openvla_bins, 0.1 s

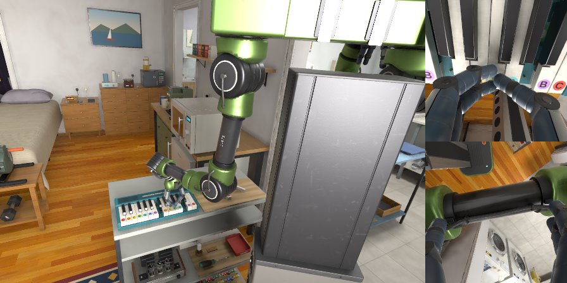R 518 -259 785, -6 92 38, 15 -37 92, 126, tips 0 -75 146, 12 74 147, -12 74 147. L -183 299 1160, -3 95 32, 91 -11 41, 0, tips 0 5 142, 12 -7 144, -12 -6 145. Base. Camera 1641, 6 -92 -38

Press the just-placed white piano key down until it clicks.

128 128 128 128 128 128 255 128 128 128 128 128 128 128 128 128 128 130 129 128 128 128 8 128 128 128 128 128 128 128 128 128 128 128 128
